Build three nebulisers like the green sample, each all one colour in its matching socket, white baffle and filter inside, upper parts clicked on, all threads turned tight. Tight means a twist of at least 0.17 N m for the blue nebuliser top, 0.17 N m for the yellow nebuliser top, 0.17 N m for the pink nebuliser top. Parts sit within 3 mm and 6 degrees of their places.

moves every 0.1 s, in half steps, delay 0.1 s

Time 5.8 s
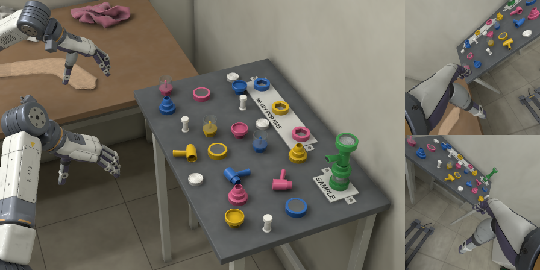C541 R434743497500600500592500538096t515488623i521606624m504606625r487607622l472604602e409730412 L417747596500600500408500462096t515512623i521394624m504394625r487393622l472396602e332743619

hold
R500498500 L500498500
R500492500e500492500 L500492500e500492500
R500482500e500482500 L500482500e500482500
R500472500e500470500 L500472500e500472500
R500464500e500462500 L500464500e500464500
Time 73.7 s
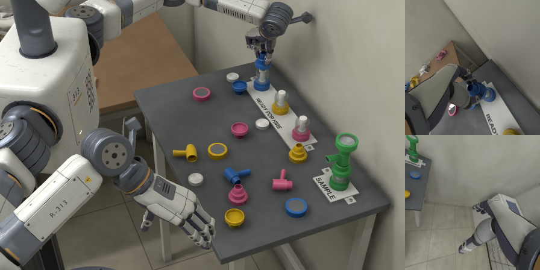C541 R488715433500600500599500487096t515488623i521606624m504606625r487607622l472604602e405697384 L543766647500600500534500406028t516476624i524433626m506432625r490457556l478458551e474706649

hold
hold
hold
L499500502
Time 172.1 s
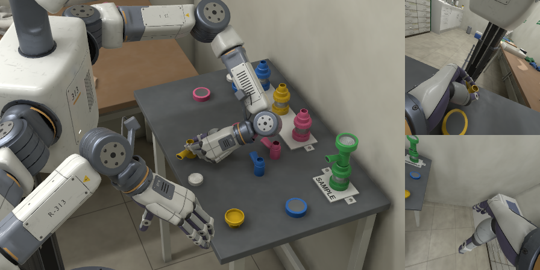C541 R487715433500600500599500487096t515488623i521606624m504606625r487607622l472604602e405697384 L490781566433552553561500579007t515468625i515436626m506455563r490458556l478458551e502712612

hold
L503504499503500506500
L501510498507500511500e502524485
L501514498e500530488
L500512500504500505500e494524499
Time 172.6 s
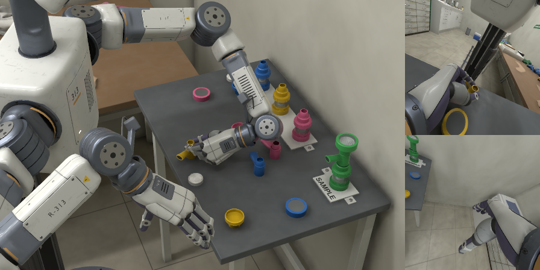C541 R487715433500600500599500487096t515488623i521606624m504606625r487607622l472604602e405697385 L490782566430547554561500579007t515468625i515436626m506455563r490458556l478458551e502715610

L501510503
L499510502500500500500
R500500500 L500498500
hold
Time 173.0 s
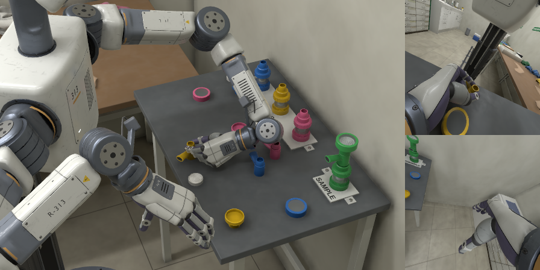C541 R487715433500600500599500487096t515488623i521606624m504606625r487607622l472604602e404696384 L490783566430546554561500579007t517468625i516437626m506455563r490458556l478458551e501718610

hold
hold
hold
hold
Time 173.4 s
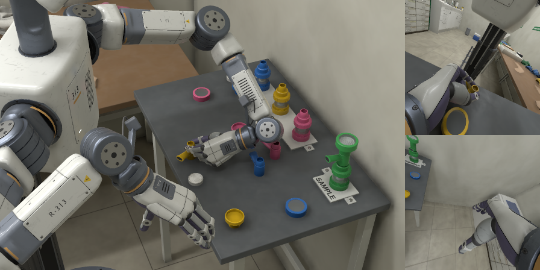C541 R488715433500600500599500487096t515488623i521606624m504606625r487607622l472604602e404696385 L490783566430546554561500579007t515468625i515436626m506455563r490458556l478458551e501718610

Lt501491497i501509497
L500498500t500497499i500503499
Lt500501500i500499500
Lt500503500i500497500
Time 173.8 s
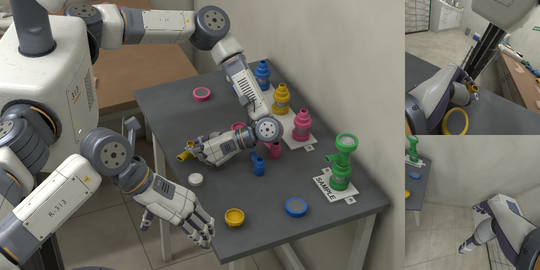C541 R488715433500600500599500487096t515488623i521606624m504606625r487607622l472604602e404696384 L490783566430546554561500579008t515469625i515436626m506455563r490458556l478458551e501718610

L500490500t500505500i500495500
L500478500t500517499i500484499m500502503r500500503l500501501
L500458500t500526500i500475500m500502507r500501504l501502505
L500446500t500526500i500476500m500501509r500500505l500501504
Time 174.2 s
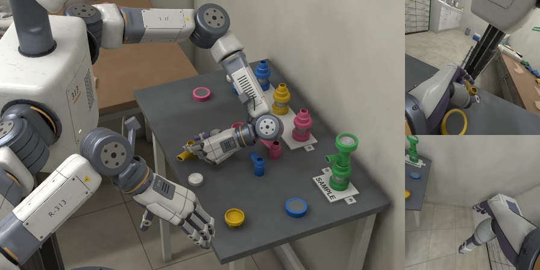C541 R488715433500600500599500487096t515488623i521606624m504606625r487607622l472604602e404696384 L490779566430546554561500579031t515485625i515420626m506457566r490458559l478460553e501715612

L500452500t500516500i500486500r500500504l500501503e498468515
L500466500m500499504r500500503l500500502
L500482500
Lr500500502l501500502
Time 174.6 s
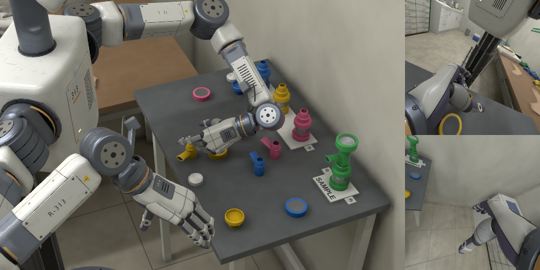C541 R487715433500600500599500487096t515488623i521606624m504606625r487607622l472604602e404696384 L490771566430547554561500579054t515501625i515406626m506457573r490458563l478460556e501711614

Lm500500501r500500502
Ll500500502
Lr500501501
Li500499500m500500501l500500501
Lt500503500i502496500m499499512
Lt500507499i505492499m498489532
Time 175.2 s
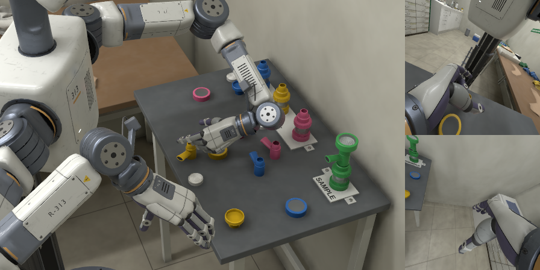C541 R488715433500600500599500487096t515488623i521606624m504606625r487607622l472604602e404696385 L490771566430546554561500579055t515501625i515405626m506457575r490459565l478460559e501711614

Lt500510499i507491499m499461547r500500501
Lt500508499i507493499m501441537
Lt500505499i504496499m502453518r500501501
Lm502471502
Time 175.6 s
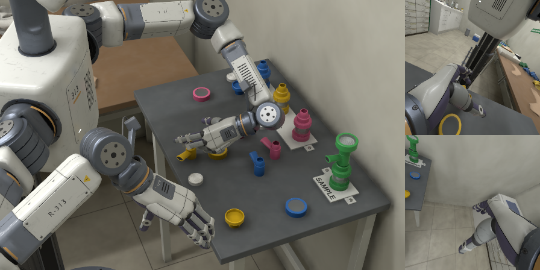C541 R488715433500600500599500487096t515488623i521606624m504606625r487607622l472604602e404696385 L490771566430546554561500579096t515511623i523395624m506404626r490459566l478460559e501711614

hold
hold
hold
L500488500t500484501i500510500m500512500
L503476499499498497500
